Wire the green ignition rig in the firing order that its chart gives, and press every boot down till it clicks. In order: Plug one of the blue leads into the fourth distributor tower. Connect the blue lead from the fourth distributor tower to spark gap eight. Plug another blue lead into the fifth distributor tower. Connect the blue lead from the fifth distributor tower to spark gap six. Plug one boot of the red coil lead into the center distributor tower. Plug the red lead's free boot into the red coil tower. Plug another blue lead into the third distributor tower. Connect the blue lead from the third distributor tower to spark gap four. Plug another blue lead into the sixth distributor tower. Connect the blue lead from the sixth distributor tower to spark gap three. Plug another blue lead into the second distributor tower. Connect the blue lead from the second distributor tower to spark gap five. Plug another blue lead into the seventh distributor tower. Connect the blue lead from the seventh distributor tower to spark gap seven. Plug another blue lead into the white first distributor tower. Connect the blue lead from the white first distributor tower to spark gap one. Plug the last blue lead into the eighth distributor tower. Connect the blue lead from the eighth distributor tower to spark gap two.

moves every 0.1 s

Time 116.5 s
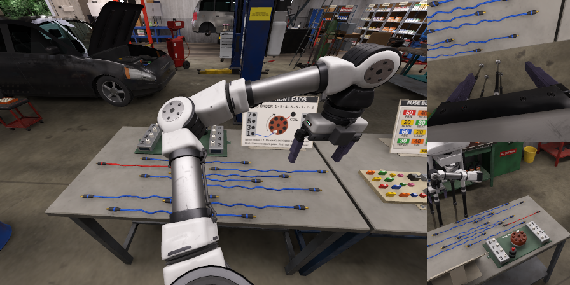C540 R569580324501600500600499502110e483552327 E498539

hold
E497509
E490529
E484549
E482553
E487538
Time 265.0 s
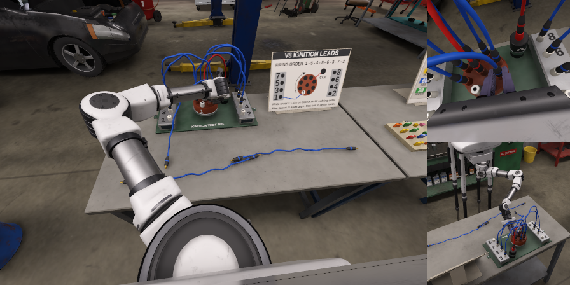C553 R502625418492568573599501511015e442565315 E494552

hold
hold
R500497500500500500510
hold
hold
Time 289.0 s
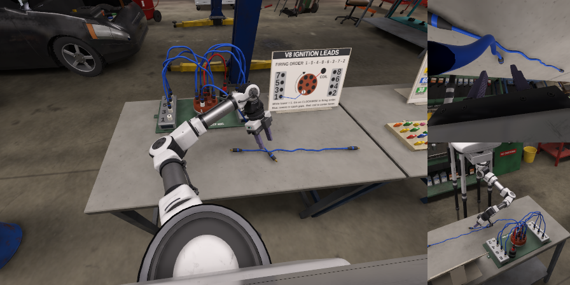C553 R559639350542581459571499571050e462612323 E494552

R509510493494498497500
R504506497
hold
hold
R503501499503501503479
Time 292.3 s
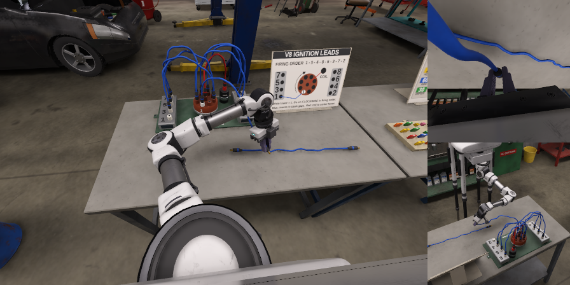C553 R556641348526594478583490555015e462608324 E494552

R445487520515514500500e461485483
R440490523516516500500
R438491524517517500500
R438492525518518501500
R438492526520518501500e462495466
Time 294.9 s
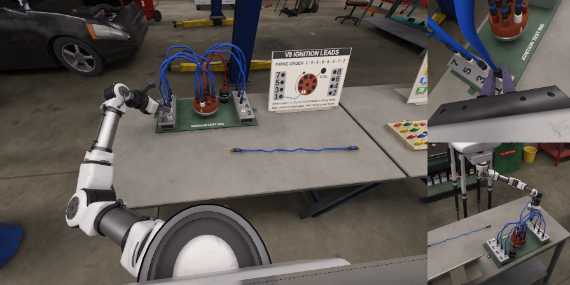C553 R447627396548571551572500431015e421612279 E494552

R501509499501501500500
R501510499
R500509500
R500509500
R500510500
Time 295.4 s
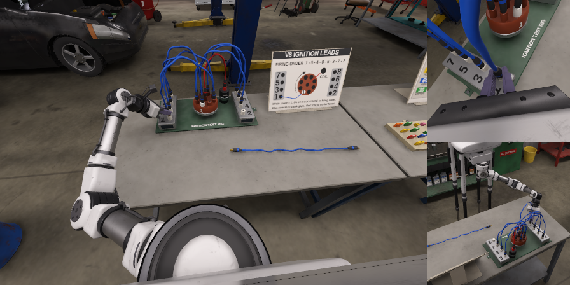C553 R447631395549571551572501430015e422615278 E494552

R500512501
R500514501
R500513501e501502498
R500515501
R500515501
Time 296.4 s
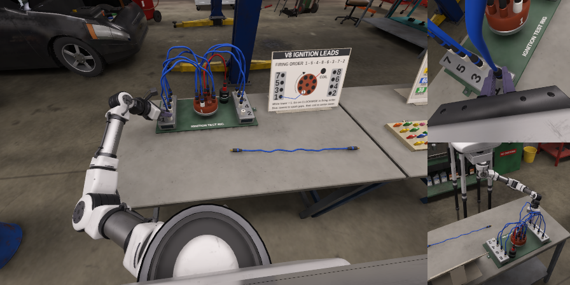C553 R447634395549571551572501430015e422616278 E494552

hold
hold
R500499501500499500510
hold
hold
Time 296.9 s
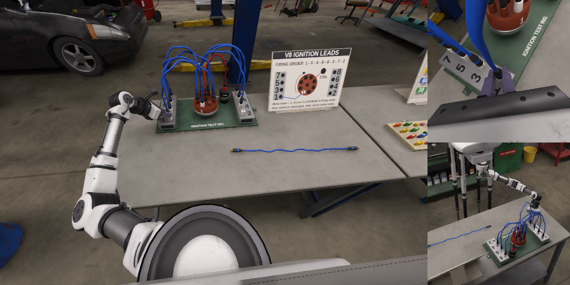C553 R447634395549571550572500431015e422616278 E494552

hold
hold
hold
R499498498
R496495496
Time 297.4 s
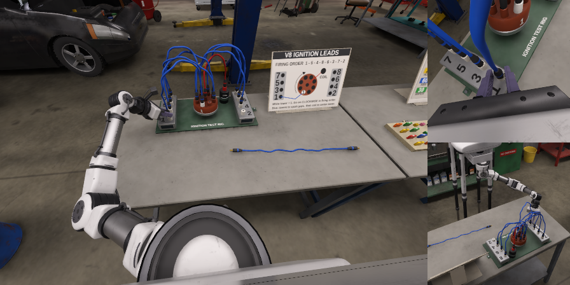C553 R447634395549571551572500431025e422616278 E494552

R493490491500501501500
R491484484499502503500
R496483475497503507500e489486488
R506486468494505512500e487481485
R519492465492507516505e488478489
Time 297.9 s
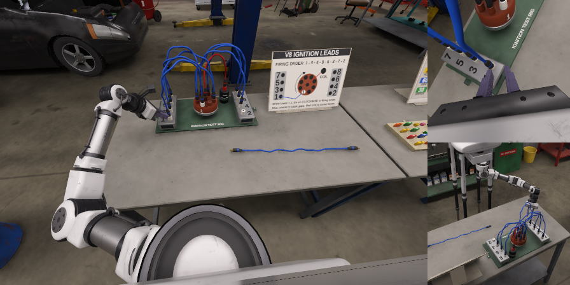C553 R446626383541580544568506427025e418610272 E494552

R532499466491509520500e491476497
R545507470489511523500e495473510
R553511475488511525500e500470525
R558513481488511525500e508466542
R560513485488511525500
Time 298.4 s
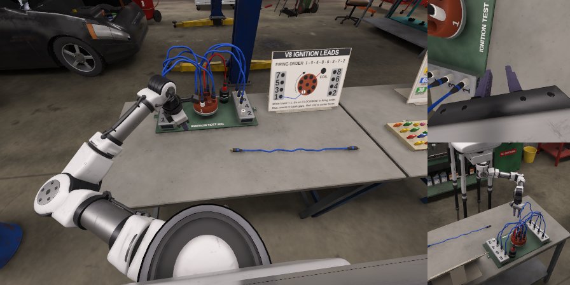C553 R472630370508597522547516413030e417595281 E494552

R560513487489511525500
R561512489489511524500e540471567
R561510490489511523500
R561508491489510523500e563443565
R560508490490509522520e578430559
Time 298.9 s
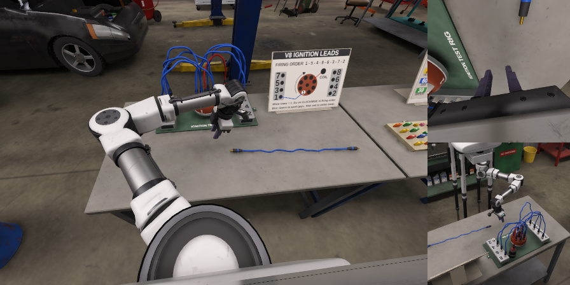C553 R505636364466594505522514403030e440576315 E494552

R557503489491509521500e586446548
R554502487491509519500e584469536
R549503487492508517500e580478525
R540505487493507515500e569492517
R530508487494506514500e558497510
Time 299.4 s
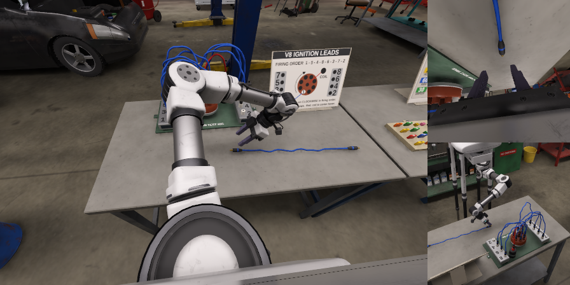C553 R530637357438578500505504400050e483558333 E494552

R518511490495504511500e542499505
R508510494497503507500e525503503
R502507497498502503500e509505502
Re502503501
R500501500
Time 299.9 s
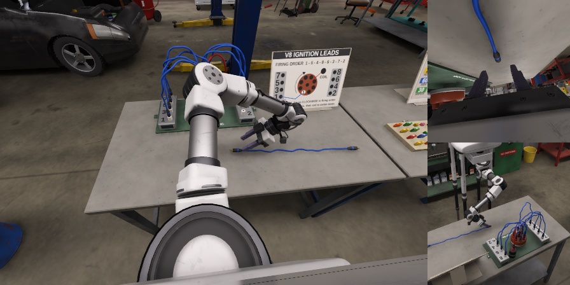C553 R534641355431572499501500400050e496559334 E494552

hold
hold
R495505500500500501479
R490510500
R486515500500501502500
R485518500
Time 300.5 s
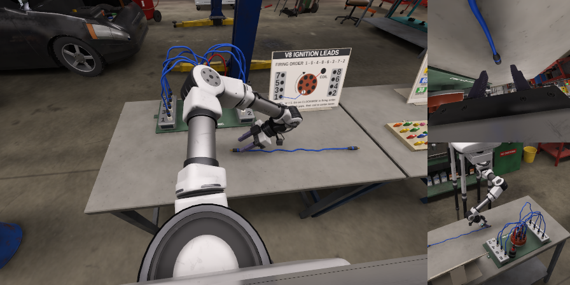C553 R530645355429571500501500400044e494561335 E494552

R489519499500501501500
R493517499e500506501
R497513500
R498508500
R499504500
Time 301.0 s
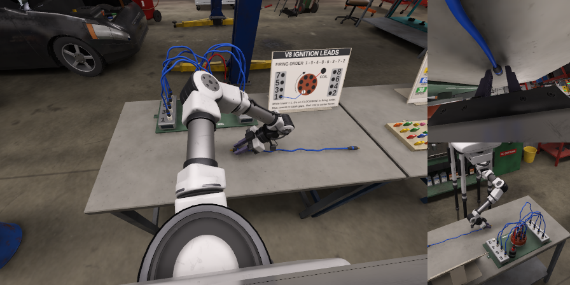C553 R526653355429570500500500400029e493565335 E494552

hold
hold
R500500500500500500471
hold
hold
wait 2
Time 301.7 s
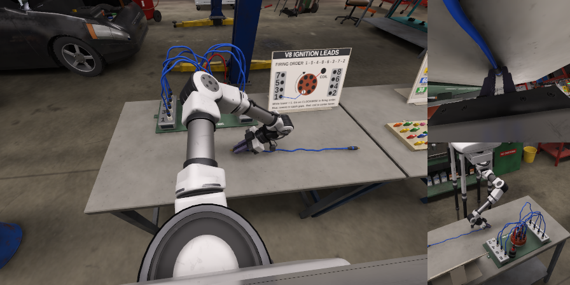C553 R526653355429570500500500400016e493565335 E494552

hold
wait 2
R500495500
R500489500501499499500
R499481503504496496500
R496475506508493493500
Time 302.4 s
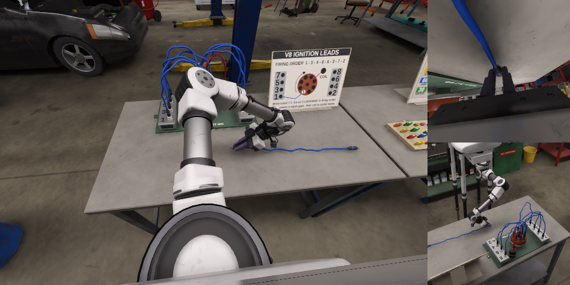C553 R526647355432573501504504400015e491562335 E494552

R492473513512488489500e472474490
R488474519516483486500
R485478525518481483500
R483482529519481482500e453491483
R483484530520481482500e454502484
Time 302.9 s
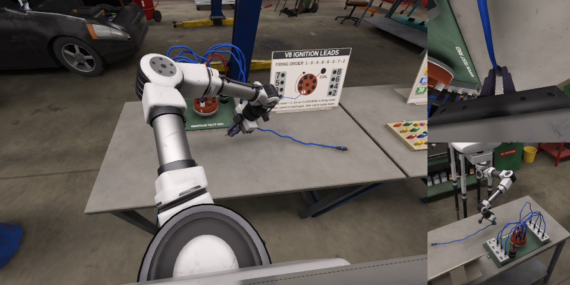C553 R519635368454588508538528412015e471551328 E494552

R484485530520481483500
R485485529520481483500e460506482
R485485528520481482500e460513482
R485484527519481482500
R484481527519481482500
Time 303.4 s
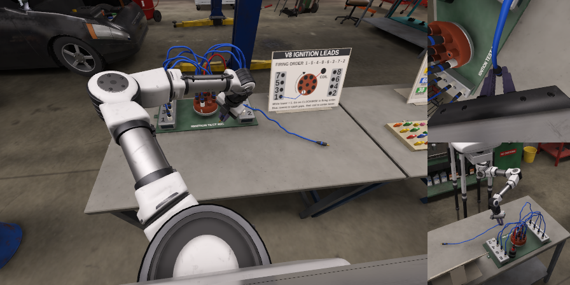C553 R510627383478593529576535445015e450555318 E494552

R484479527520481482500
R484478528520480482500
R483479529520480482500e478506482
R482480530520481483500e480507483
R482484530519482483500
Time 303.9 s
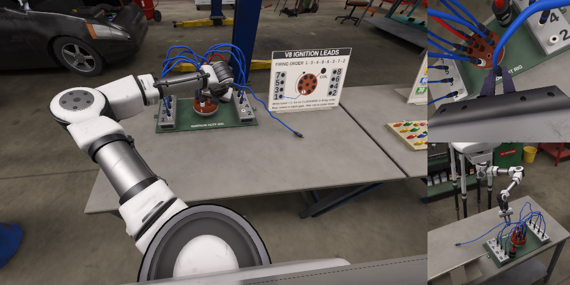C553 R501616398492582557597519487015e437558309 E494552

R484490530518482483500
R488500527516485486500
R492507523512489490500e496522501
R496509517507494494500e500514503
R499508511503497498500
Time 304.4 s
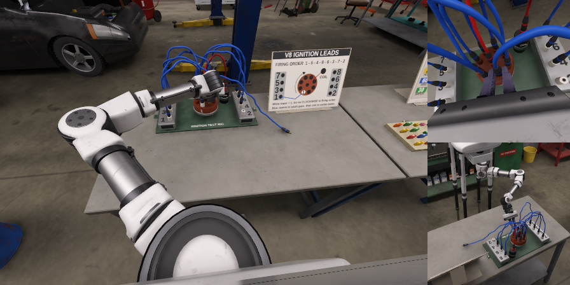C553 R496617410493570571600499510015e433569307 E494552

R500505505
R500502501500500500500
hold
hold
hold
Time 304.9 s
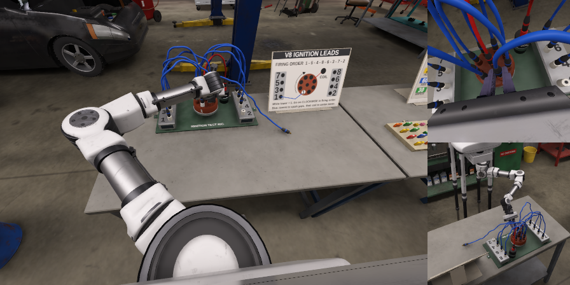C553 R496618411493569572599499510015e433570308 E494552

R499503500501500500500
R499505500
R499507500
R500508500500500499500
R500510500
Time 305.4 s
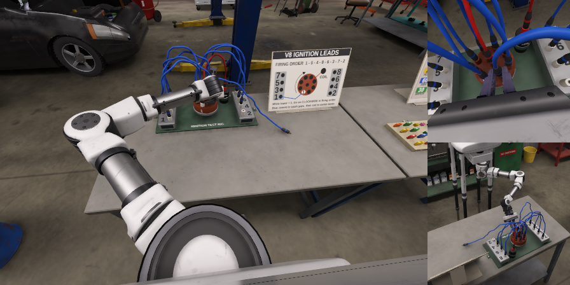C553 R496621411493569572599499510015e433572308 E494552

R500510500
R500510500
R500513500e501503501
R500513500
R500514500
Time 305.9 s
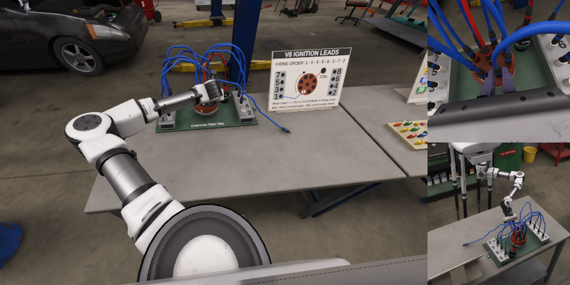C553 R496623412493567574599499510015e433574308 E494552

R500514500
hold
R500507500
R500504500
R500501500
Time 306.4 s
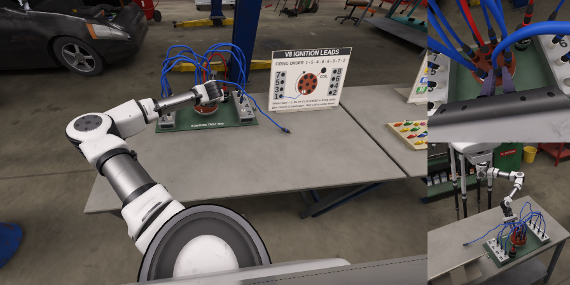C553 R496624411493568573599499510015e433574308 E494552

R500498500
R500497500
hold
hold
hold
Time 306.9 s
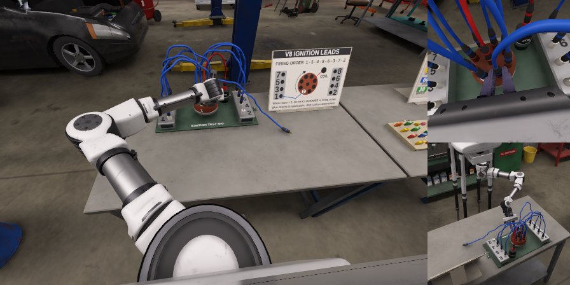C553 R496624411493569572599499510015e433573308 E494552

hold
hold
hold
R500499499500500500500
hold
hold
hold
R500500500
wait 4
R500500500500500500510
hold
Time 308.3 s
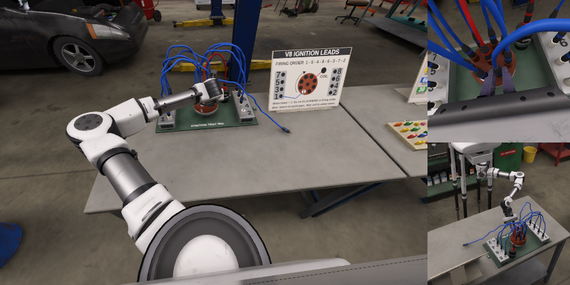C553 R496624411493570572599499510015e433574308 E494552

hold
hold
R500498498
R500494495501500500500
R503489489500499499500
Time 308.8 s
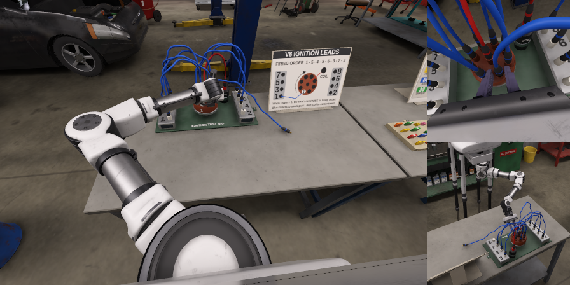C553 R496623410493569572599499510025e433573308 E494552

R508486483497497497500
R516487480493493495500
R527491479489490492500e516490515
R541498480486488490505e524493523
R551505483484487489500e534501531
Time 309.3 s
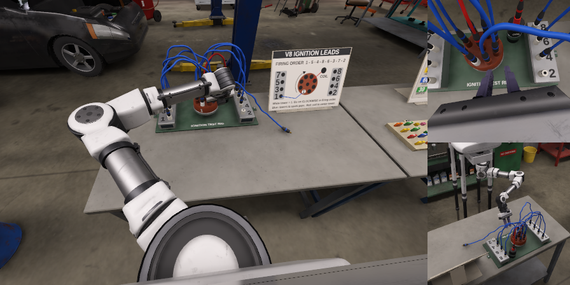C553 R508618400493580560596490525025e438569312 E494552

R558511485483485487500e539508533
R561515487482484486500e544513533
R562516488481483486500e546517530
R562516490481483486500e547517526
R561515491481483485500e547519522
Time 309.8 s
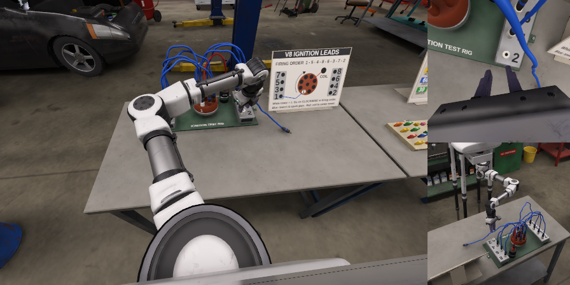C553 R537624393500595532582482554030e462576329 E494552

R560512492480483484500e544520517
R560511491480483485520e545519514
R561509491481483485500e544517511
R559508491483484486500
R555508492484485487500
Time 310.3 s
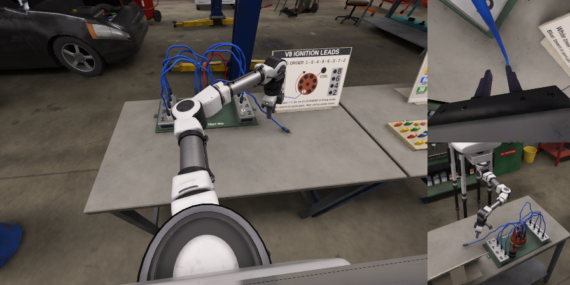C553 R572631388524597498553489584036e486586336 E494552

R548510492486487489500
R537514493489489490500
R525515495492492493500
R514512498495495495500
R506507499
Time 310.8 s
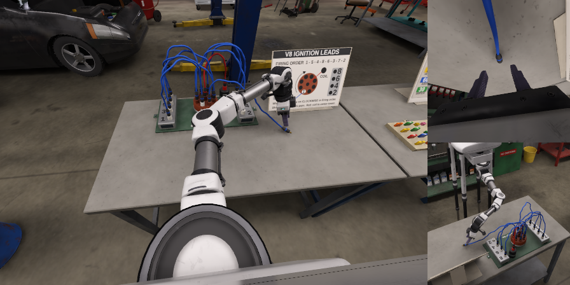C553 R590637384540591485536500593050e497594336 E494552

R502503500499499499500
R500501500
hold
hold
R504506499501501500479e502500500
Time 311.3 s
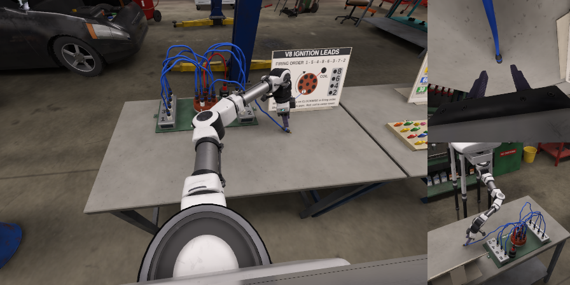C553 R590638384541590485535500594050e497595335 E494552

R508513498501503500500e507501500
R511520497501504501500
R512524498501503501500
R508524499
R502520499500501500500
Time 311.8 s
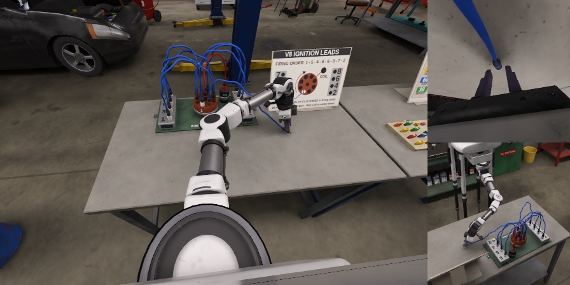C553 R595649383539591484539500592029e503599335 E494552

R499514500
R500509500
R500505500
R500502500
hold
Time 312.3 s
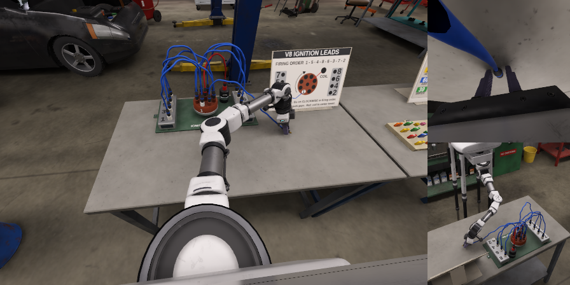C553 R595653383539591484540499592029e503601334 E494552

R500500500500500500471
hold
hold
hold
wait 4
R500495500
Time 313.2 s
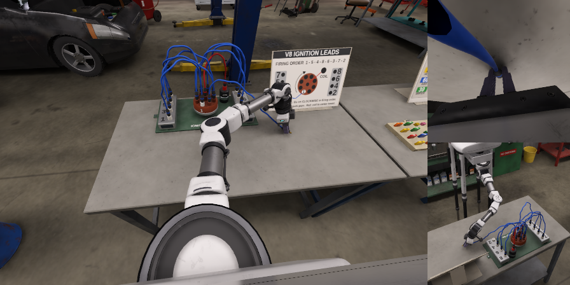C553 R595653383539591484540499592015e503601334 E494552

R499488500501500501500
R495480501503502504500
R490474503506504508500e499476505
R479471506510507514500e496468505
R467472510514509518500e492465505
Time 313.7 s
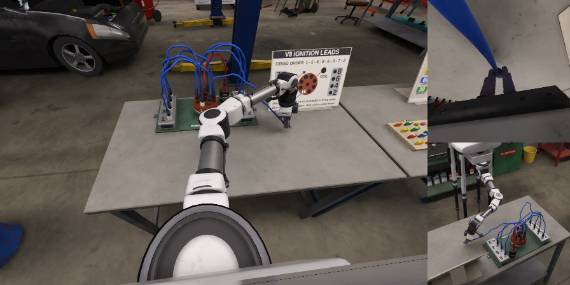C553 R590642385527596490545496589015e502592336 E494552

R457475514517510521500e486465503
R452479516518510523500
R451481516518511524500
R452481516518511524500
R453479516518511524500e484469497
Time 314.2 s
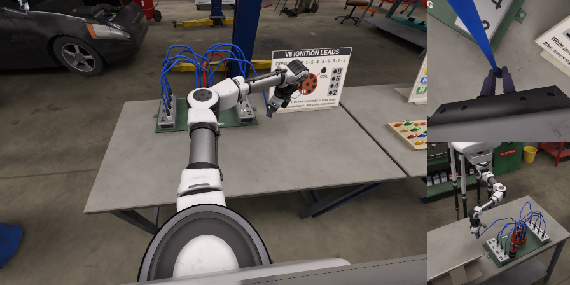C553 R568631392492598518563491577015e493575337 E494552

R453477515518510523500e484467496
R455479515517510522500
R457485515515509520500
R465496516512508516500
R475505516509505512500
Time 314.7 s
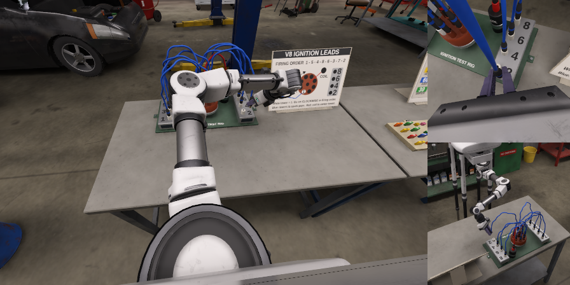C553 R543622401461576553579498561015e484563334 E494552

R485509512505503507500
R493508508e499501500
R497504504e500499500
hold
R500500500
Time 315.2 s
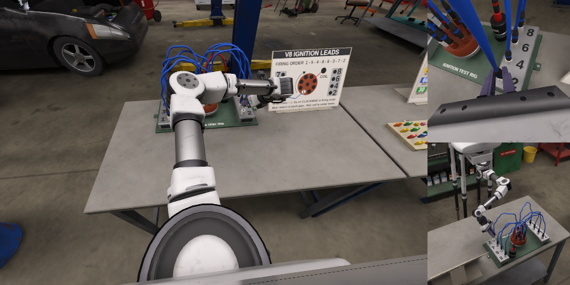C553 R539625405458571557581500559015e483564334 E494552

R500501500501500500500
hold
R500500500500500500500
hold
R500501500
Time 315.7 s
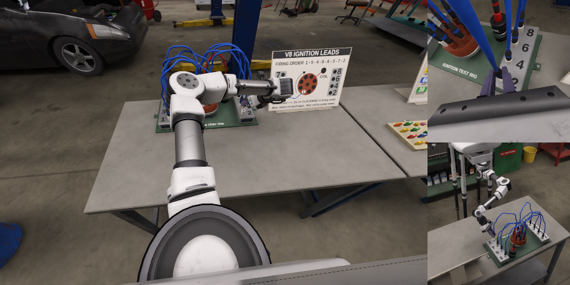C553 R539625405458571557581500559015e483564334 E494552

R500505500
R500509500500500501500
R500510500
R500509499
R500509499
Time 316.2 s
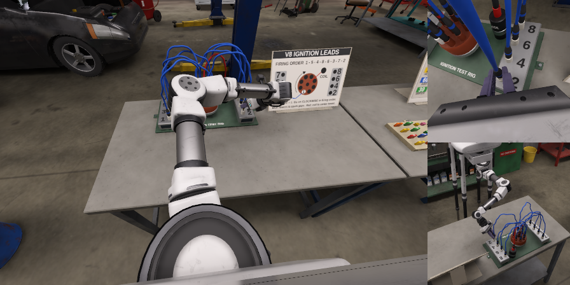C553 R539629405458570557581501559015e484566335 E494552

R500510500
R499512500
R499513500
R499513500e500503500
R499515500
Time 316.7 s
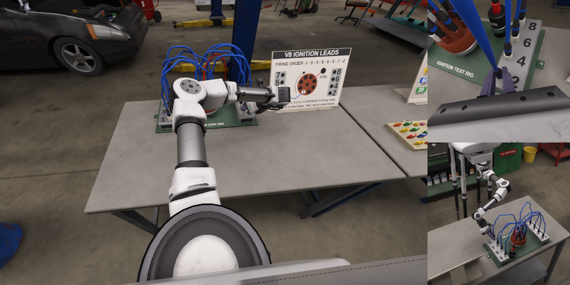C553 R539632406458569559581500559015e484568335 E494552

hold
R499509500
R499506500
R499503500
R499500500
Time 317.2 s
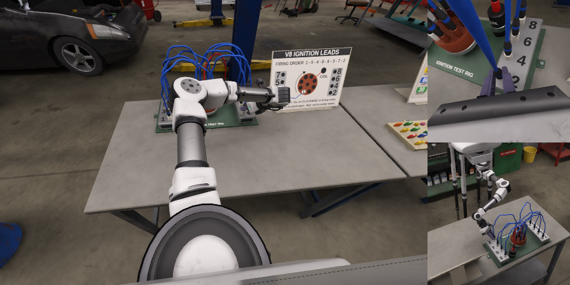C553 R539632406458570558581500559015e484568335 E494552

R499498500
hold
hold
R500499500500500500500
hold
hold
hold
R500500500
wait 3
R500500500500500500510
hold
hold
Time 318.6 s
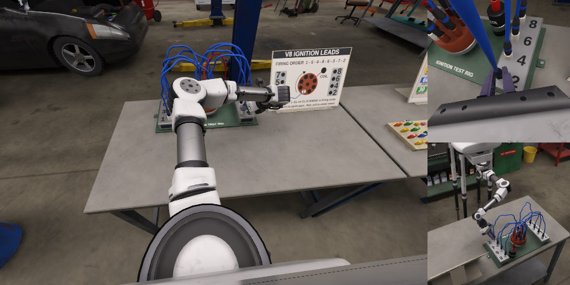C553 R539632405458571557581501559015e484568335 E494552

hold
hold
hold
hold
R501497498
R502494496500500500535
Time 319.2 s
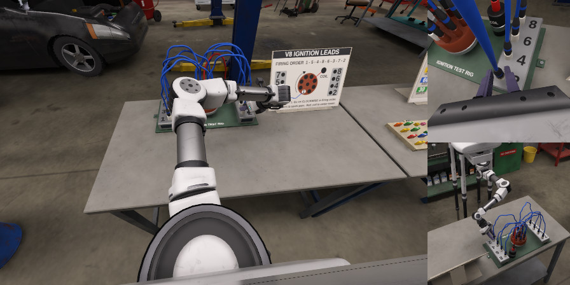C553 R539631405458571557581501559032e484568335 E494552

R506488492
R510483486
R514480480
R516478476500500500540e508486499
R517477472500500500540e507484498
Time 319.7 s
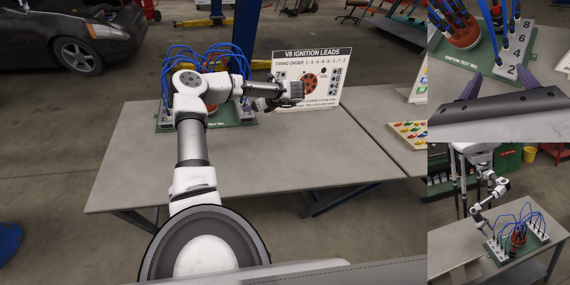C553 R546622395458570557581500559082e485563334 E494552

R515478468500499500535e506485498
R513481466e505488498
R511483465500500501500e504489498
R510485465e504491498
R509486467e503491498
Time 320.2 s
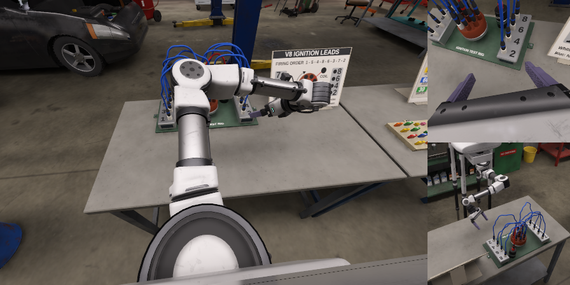C553 R552613379458570558581500559110e488556333 E494552

R507489474e505491498
R504492482e505490498
R502496490e503491498
hold
hold
